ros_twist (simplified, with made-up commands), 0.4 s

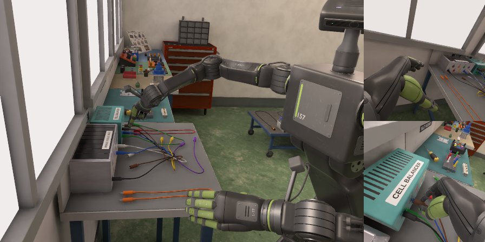R 547 -591 86, 39 -10 -91, -23 -97 0, 0, tips 14 36 124, 16 57 125, 6 45 63, -10 43 56, -22 42 51. L 526 161 191, -2 -85 -53, -96 17 -23, 96, tips 15 12 123, 21 -106 124, 4 -106 125, -13 -107 122, -28 -104 102. Base. Camera 833 654 602, -37 -86 -36, -92 38 6

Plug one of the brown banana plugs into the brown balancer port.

right_twist: {linear: {x: 0.003, y: 0.000, z: 0.000}, angular: {x: 0.00, y: 0.00, z: 0.00}}
right_gripper: {position: 0.000}
right_thumb: {thumb_x: 0.001, thumb_y: 0.004, thumb_z: -0.002}
right_index: {index_x: 0.001, index_y: -0.006, index_z: -0.005}
right_middle: {middle_x: 0.000, middle_y: 0.000, middle_z: 0.000}
right_ring: {ring_x: 0.000, ring_y: 0.000, ring_z: 0.000}
right_little: {little_x: 0.000, little_y: 0.000, little_z: 0.000}
left_twist: {linear: {x: 0.001, y: 0.000, z: 0.000}, angular: {x: 0.00, y: 0.00, z: 0.00}}
left_gripper: {position: 0.096}
left_thumb: {thumb_x: 0.000, thumb_y: 0.000, thumb_z: 0.000}
left_index: {index_x: 0.000, index_y: 0.000, index_z: 0.000}
left_middle: {middle_x: 0.000, middle_y: 0.000, middle_z: 0.000}
left_ring: {ring_x: 0.000, ring_y: 0.000, ring_z: 0.000}
left_little: {little_x: 0.000, little_y: 0.000, little_z: 0.000}
cmd_vel: {linear: {x: 0.000, y: 0.000}, angular: {z: 0.000}}
